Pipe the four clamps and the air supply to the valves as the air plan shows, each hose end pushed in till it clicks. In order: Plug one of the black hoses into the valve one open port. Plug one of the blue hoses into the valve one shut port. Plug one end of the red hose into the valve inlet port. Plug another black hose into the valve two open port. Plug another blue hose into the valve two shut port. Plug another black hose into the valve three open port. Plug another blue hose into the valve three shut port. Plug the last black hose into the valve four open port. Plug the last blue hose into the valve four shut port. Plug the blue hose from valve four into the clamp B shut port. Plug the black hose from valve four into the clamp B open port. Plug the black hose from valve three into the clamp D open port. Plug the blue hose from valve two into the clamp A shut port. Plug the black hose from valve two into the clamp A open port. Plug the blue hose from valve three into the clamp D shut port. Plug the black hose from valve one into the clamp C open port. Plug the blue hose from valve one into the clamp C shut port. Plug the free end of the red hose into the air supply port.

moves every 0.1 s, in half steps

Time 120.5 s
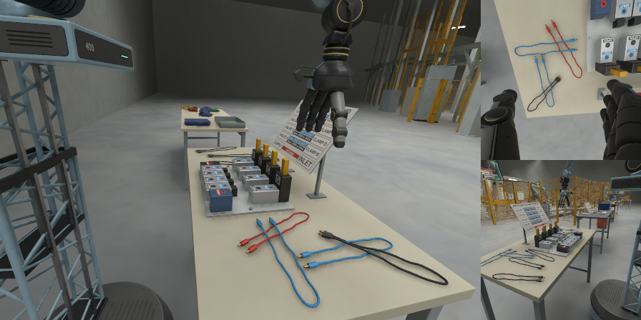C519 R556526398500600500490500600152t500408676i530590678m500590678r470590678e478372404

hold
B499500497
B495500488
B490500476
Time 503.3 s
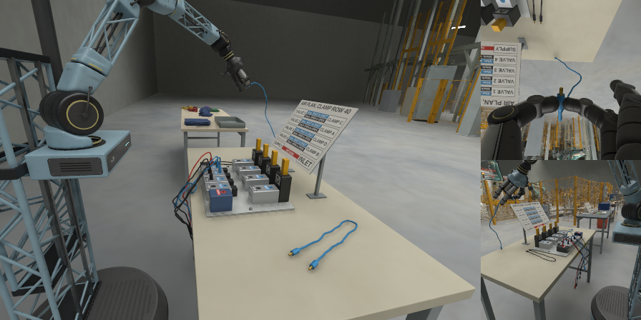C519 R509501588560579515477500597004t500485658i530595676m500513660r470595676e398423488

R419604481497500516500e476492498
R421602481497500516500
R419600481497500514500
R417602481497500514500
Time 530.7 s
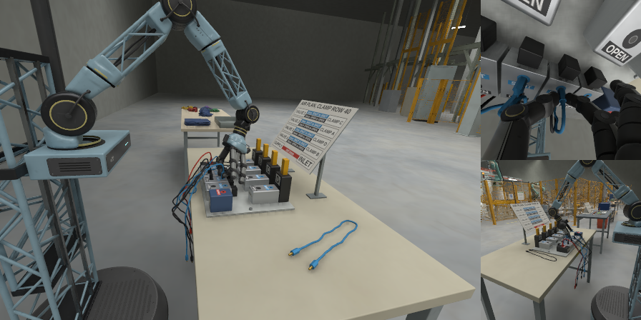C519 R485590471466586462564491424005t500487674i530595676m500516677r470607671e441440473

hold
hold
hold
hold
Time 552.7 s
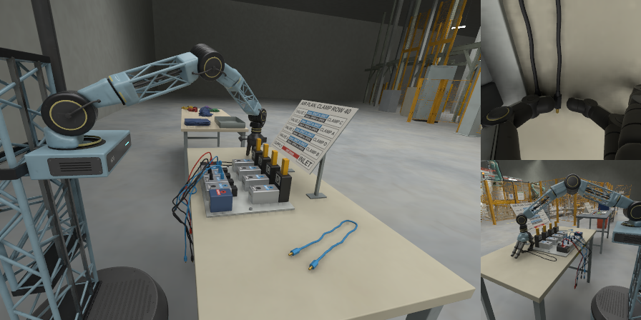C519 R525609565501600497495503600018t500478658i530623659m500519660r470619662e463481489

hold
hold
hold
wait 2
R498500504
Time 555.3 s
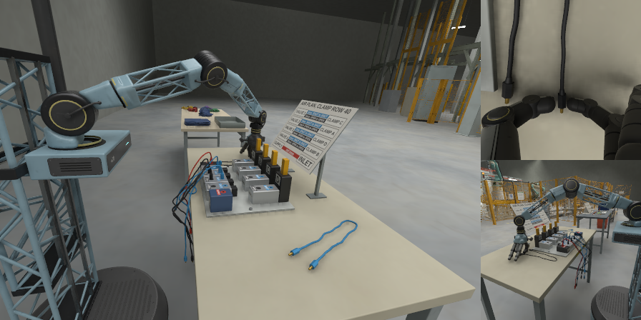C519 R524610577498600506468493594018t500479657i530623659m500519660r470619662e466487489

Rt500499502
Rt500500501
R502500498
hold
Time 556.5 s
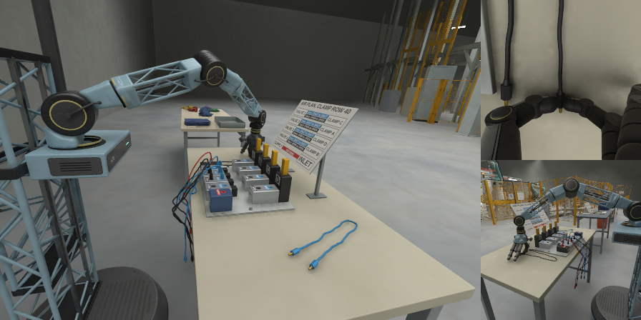C519 R523610577498600507468493594007t500483657i530621661m500513659r470619662e466487489

Rm500496499
hold
Rr500503497
R500498500i500505496
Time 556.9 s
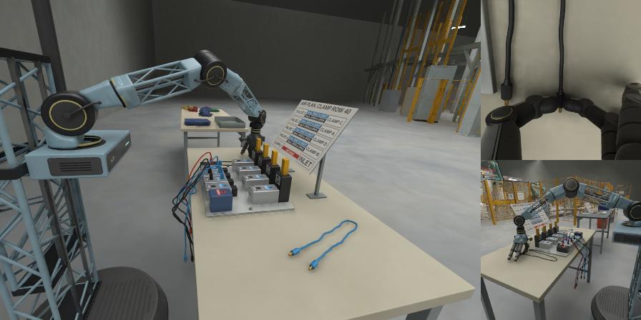C519 R523610577498600507468493594006t500484657i530616665m500513660r470617664e466487489

R500494500
R498482500500504500500
R496464502500510500500t500503499i500502498m500495498r500505496
R488442507498520498500
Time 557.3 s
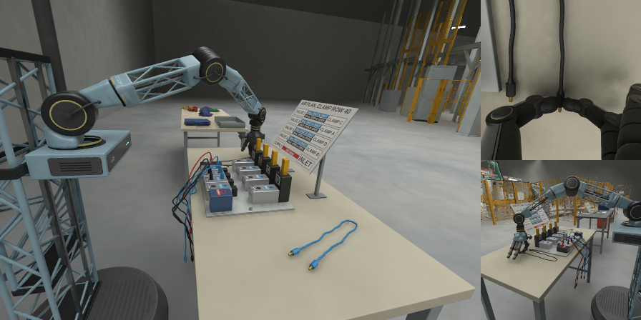C519 R523605577498600507473493596006t500484657i530619662m500513660r470616664e465484489

R481422511494532494500t500504499m500493497r500504497
R473404516493546492500t500505498i500502499m500493496
R469388520495558488500m500492496r500501499
R469376520499568486500t500506497m500491495
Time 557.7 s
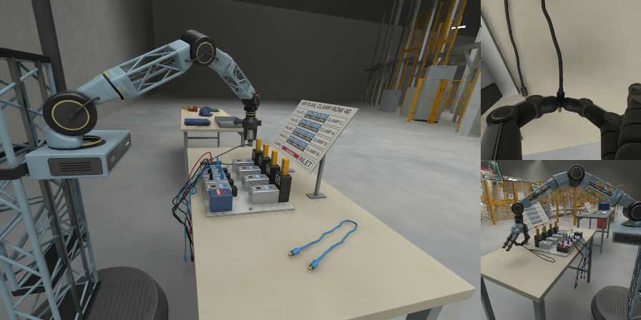C519 R518587580506600503504497600005t500484658i530618663m500513660r470619662e453468493

R471368522503572486500i500499501m500490495r500499500
R477368520507574486500t500507496i500496503m500489494r500498502
R485368517511574485500i500497502m500488493r500496503
R487366517515574485500t500508496i500499501r500495504
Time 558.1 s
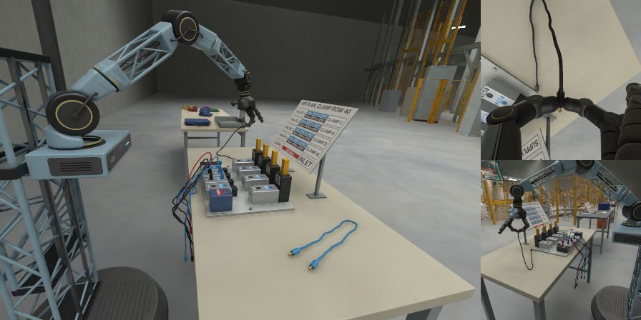C519 R513555585520598503560486578005t500484658i530615665m500512660r470616664e436450496

R491364517519572485500i500498501m500487493r500497502e434442498
R495368516521572487500t500509495m500486492r500498501e442452496
R501376514525572488500i500498501m500485491r500498501
R505382516527570488500t500510495i500496502r500497502
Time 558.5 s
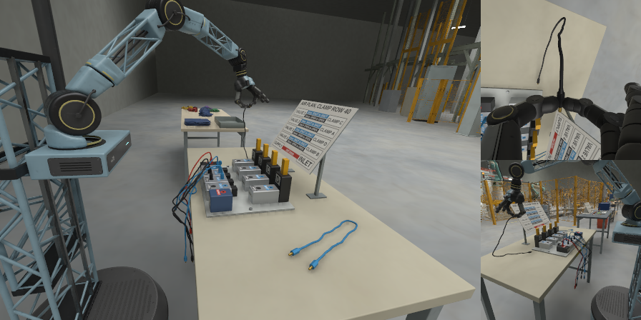C519 R513527588532595506589468532005t500484658i530613666m500513660r470612667e422439495

R511390513529568488500t500510494i500496503m500484490r500496502
R519400511531568490500
R525408508534568492500t500511494i500497502m500482489r500497502
R529414508536566492500
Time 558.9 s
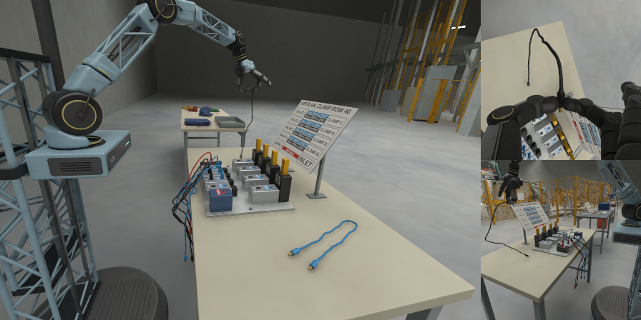C519 R517505591542590510589462476005t500485658i530608669m500513660r470608669e415435496

R529416508538564494500t500511493i500498501m500481488r500498501
R530416506540564493500
R530416506542562493500t500512493i500498501m500479487r500498501
R530418506542560493500
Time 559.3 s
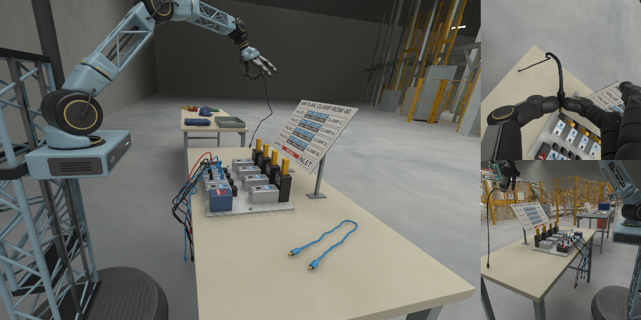C519 R524487592551585514564473428005t500485658i530606670m500513660r470606670e411434497

R528420506542558495500t500513492i500498501m500478486r500498501
R526428506540552495500
R522440505534542494500t500514491i500498501m500477484r500498501
R516456505526532492500
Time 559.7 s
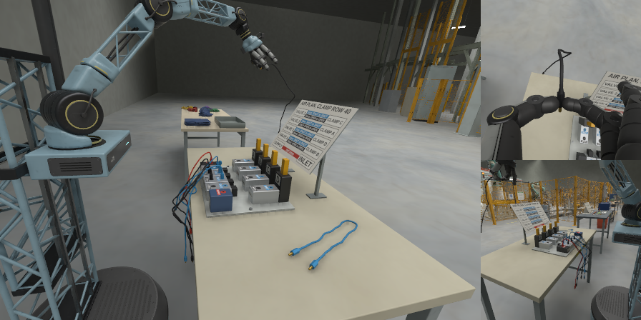C519 R529474593558580516536493407005t500485658i530605671m500513661r470604671e410435499

R512470503518522493500t500515490i500497502m500476483r500498502
R506482502510512495500
R502492500504506498500t500516490i500498501m500474482r500497502
hold
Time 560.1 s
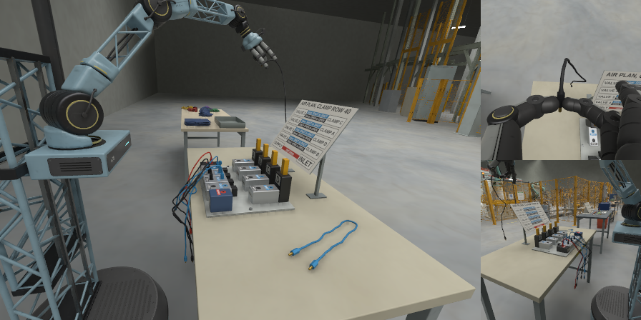C519 R531469594562577516525501403005t500485658i530602673m500513661r470602673e409435500

Rt500516489i500498501m500473481r500498501
hold
Rt500517488i500498501m500472479r500498501
hold
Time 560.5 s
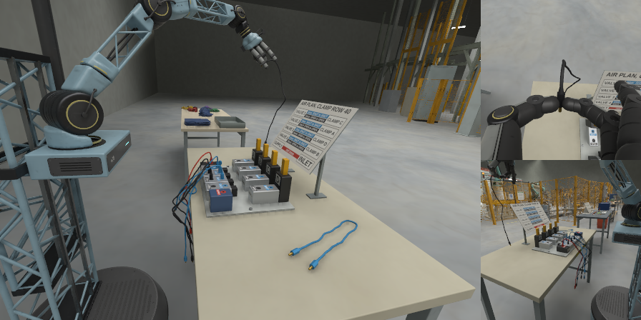C519 R531469594562577516525501403004t500485658i530600674m500513661r470600674e408435501

Rt500518488i500497501m500471478r500497501
hold
Rt500519487i500498501m500470477r500498501
R498504498
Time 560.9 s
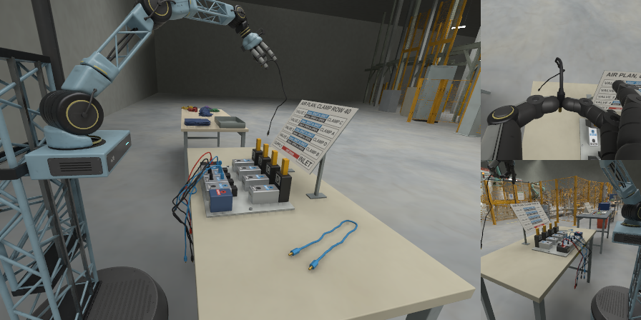C519 R531469594562577516525501403004t500485658i530598675m500513661r470597675e408435501

R490514497500500502500i500498501m500469476r500498501
R478528493
R465544490498498504500
R453562485499500508500
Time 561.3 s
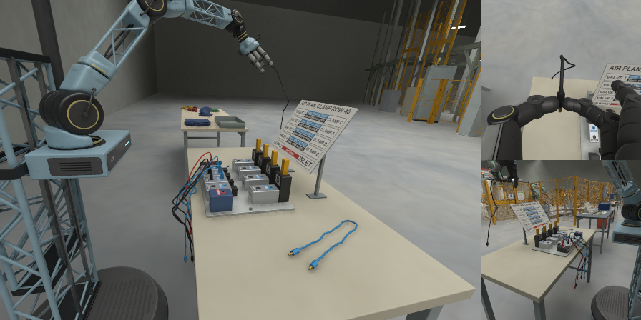C519 R525477592560578516525501403004t500485658i530596675m500512661r470596676e405432498

R441580484499500510500
R431592482497500510500
R423598481497500510500i500499501r500499501
R422602479497500510500
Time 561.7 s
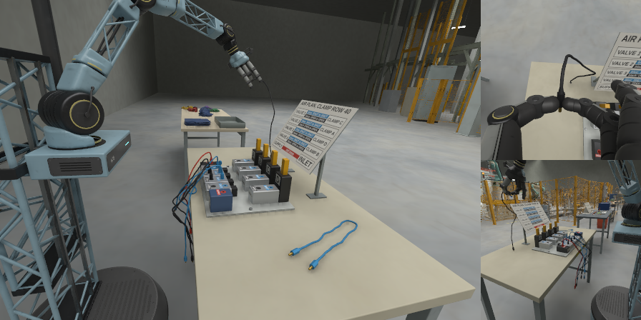C519 R510498589554583515525501403004t500485658i530596676m500512661r470596676e396426494

R424602479497500510500
R425604481495500510500e479490491
R425604481495500510500
R423602481497502510500
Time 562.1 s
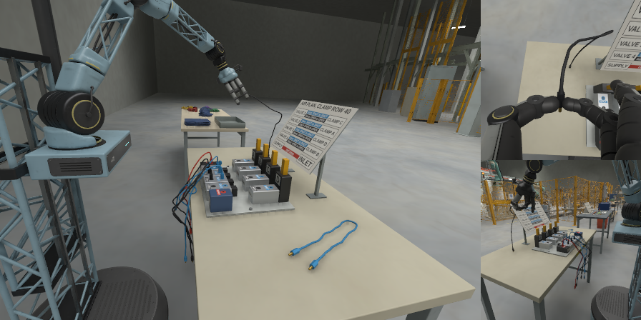C519 R494521585549586513525500403004t500485658i530595676m500512661r470595677e390423492

R420600479497502510500
R418598479497500510500
R418598479497500510500
R416596477497500510500
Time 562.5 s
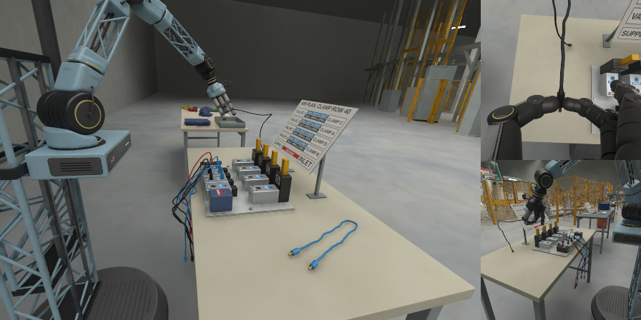C519 R476542580543590511524500403004t500485658i530595676m500512661r470595677e385423494

R412594478497500510500
R412592478497500510500
R412592476499500510500
R412592478499500510500
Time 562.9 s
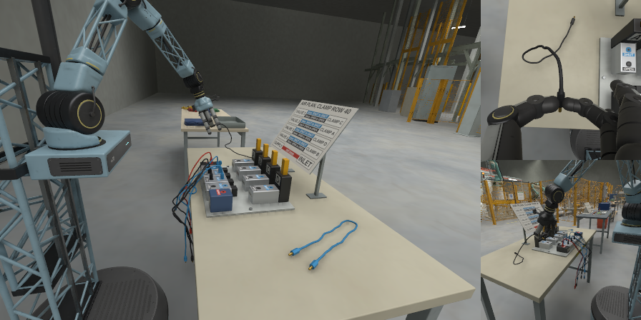C519 R457563575537592509524500403004t500485658i530595676m500512661r470595677e380424497

R412592476497500510500
R412590478497500510500
R412588478499498510500
R414582475499500510500e474520532
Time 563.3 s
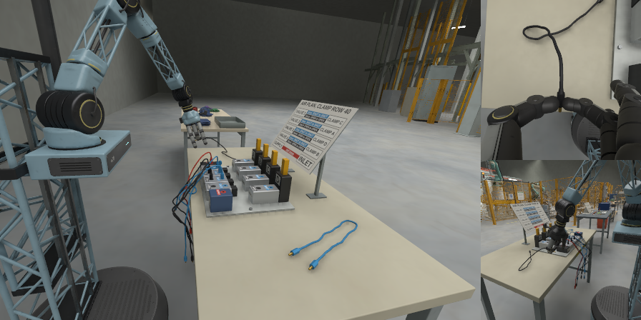C519 R437582571530595508525500403004t500485658i530595676m500512660r470595677e375427503

R416572477499500510500e464520534
R417564479499500510500e466518530
R418558479499500508500e467516524
R422552477498500506500e463518522
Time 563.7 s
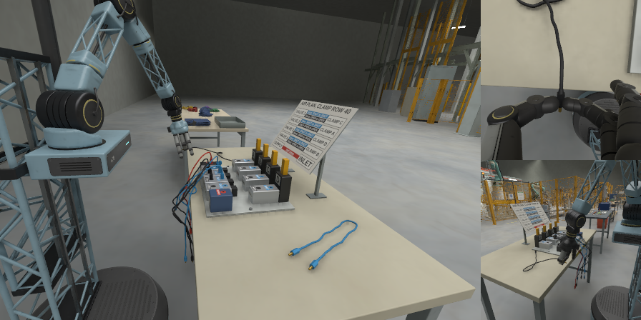C519 R420596566525597507524501403004t500485658i530595676m500512660r470595677e368432510

R424546479e455518523
R433544482e450522525
R443544486e456524525
R455542487e467524524
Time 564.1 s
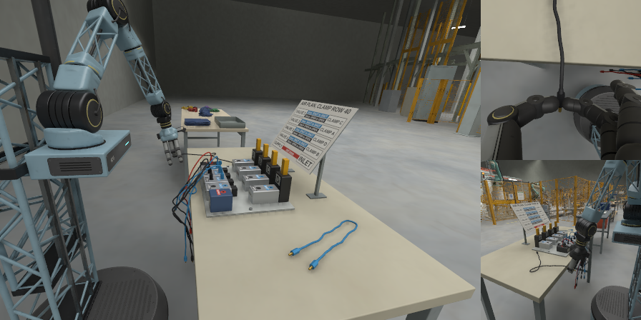C519 R406606563524597507524501403004t500485658i530595676m500512660r470595677e357436515

R467538490e477524523
R478534493e483524521
R484528495e487520517
R488520497e491514513
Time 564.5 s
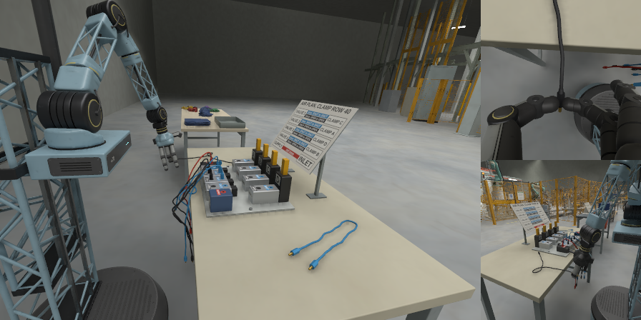C519 R401613561524597507524501403004t500485658i530595676m500512660r470595677e353441520

R492514497e497510510
R496508498e500506506
Re502502502
hold
hold
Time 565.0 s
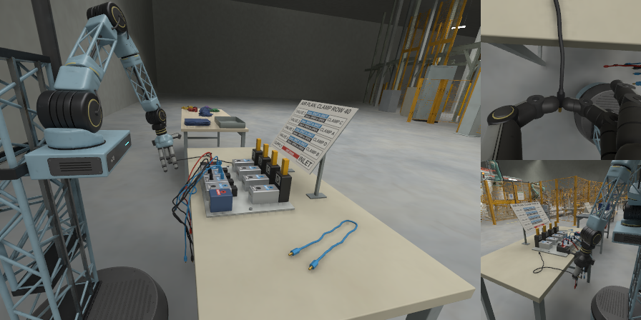C519 R400615561524597507524501403004t500485658i530595676m500512660r470595677e352442521

R500492500
R500484500
R502470500
R506458500
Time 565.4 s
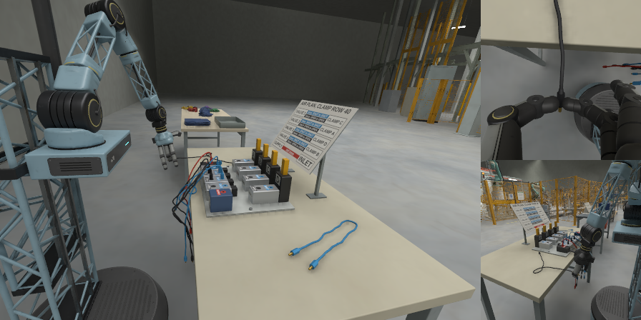C519 R401610561524597507524501403004t500485658i530595676m500512660r470595677e352440519

R514442501500498502500
R524428506500498506500
R537414510500500506500
R549406511502500504500
